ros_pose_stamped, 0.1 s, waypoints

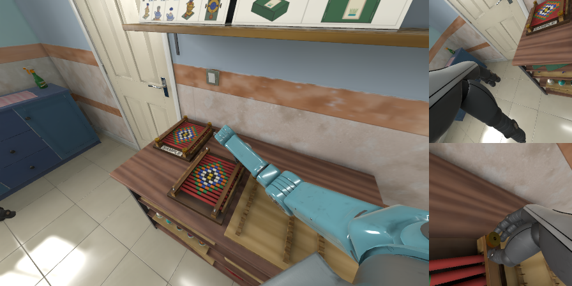R 552 -343 880, 0 0 -100, 5 -100 0, 28, tips 15 27 124, 25 72 126, 6 68 125. L 367 336 1105, 0 0 -100, -100 0 0, 96, tips 15 12 123, 21 -106 124, 4 -106 125. Base. Head -22 41. Camera 128 -32 1431, 70 -28 -65, -37 -93 0
right_pose: {position: {x: 0.5517, y: -0.3428, z: 0.8800}, orientation: {x: -1.000, y: -0.025, z: 0.001, w: 0.001}}
right_gripper: {position: 0.0277}
right_thumb: {thumb_x: 0.0151, thumb_y: 0.0272, thumb_z: 0.1241}
right_index: {index_x: 0.0246, index_y: 0.0719, index_z: 0.1265}
right_middle: {middle_x: 0.0063, middle_y: 0.0678, middle_z: 0.1254}
left_pose: {position: {x: 0.3673, y: 0.3361, z: 1.1046}, orientation: {x: 0.707, y: -0.707, z: 0.000, w: 0.000}}
left_gripper: {position: 0.0960}
left_thumb: {thumb_x: 0.0151, thumb_y: 0.0120, thumb_z: 0.1231}
left_index: {index_x: 0.0212, index_y: -0.1057, index_z: 0.1242}
left_middle: {middle_x: 0.0041, middle_y: -0.1062, middle_z: 0.1253}
base: {forward: 0.0000, left: 0.0000, turn_left: 0.000}
head: {pan: -0.379, tilt: 0.713}

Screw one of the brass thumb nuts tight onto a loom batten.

right_pose: {position: {x: 0.5368, y: -0.3261, z: 0.8800}, orientation: {x: -1.000, y: -0.022, z: -0.001, w: 0.002}}
right_gripper: {position: 0.0320}
right_thumb: {thumb_x: 0.0151, thumb_y: 0.0243, thumb_z: 0.1241}
right_index: {index_x: 0.0236, index_y: 0.0701, index_z: 0.1256}
right_middle: {middle_x: 0.0063, middle_y: 0.0700, middle_z: 0.1249}
left_pose: {position: {x: 0.3666, y: 0.3362, z: 1.1041}, orientation: {x: 0.707, y: -0.707, z: 0.000, w: 0.000}}
head: {pan: -0.362, tilt: 0.711}
